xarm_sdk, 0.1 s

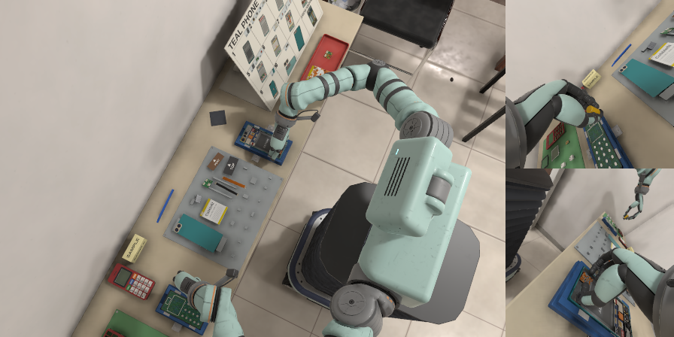R 427 -119 13, 0 12 -99, 5 99 12, 11, tips 14 23 91, 15 56 91, 5 37 62. L 474 338 120, 0 0 -100, -100 1 0, 5, tips 12 -30 105, 20 -48 105, 5 -48 105. Base. Camera 309 306 1257, 13 -26 -96, -91 -42 0
right.set_servo_cartesian([427.3, -118.6, 13.2, 173.3, -0.2, 177.4])
right.set_gripper_position(113)
right.move_thumb(14.3, 23.0, 90.5)
right.move_index(14.6, 56.0, 91.3)
right.move_middle(5.3, 36.7, 62.4)
left.set_servo_cartesian([473.8, 337.6, 120.0, 179.8, -0.1, -90.5])
left.set_gripper_position(51)
left.move_thumb(11.5, -30.4, 104.7)
left.move_index(20.0, -47.8, 105.4)
left.move_middle(5.5, -47.7, 105.4)
base.move(0.0, 0.0, 0.0)

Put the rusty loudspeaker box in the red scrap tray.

right.set_servo_cartesian([427.3, -118.8, 11.6, 173.1, -0.2, 177.4])
right.set_gripper_position(75)
right.move_thumb(14.5, 24.1, 90.4)
right.move_index(14.9, 51.8, 91.4)
right.move_middle(5.2, 36.1, 62.5)
left.set_servo_cartesian([473.7, 337.7, 120.2, 179.9, -0.1, -90.5])
left.set_gripper_position(0)
left.move_thumb(14.9, -48.4, 97.7)
left.move_index(16.9, -33.1, 98.6)
left.move_middle(5.4, -42.5, 103.2)
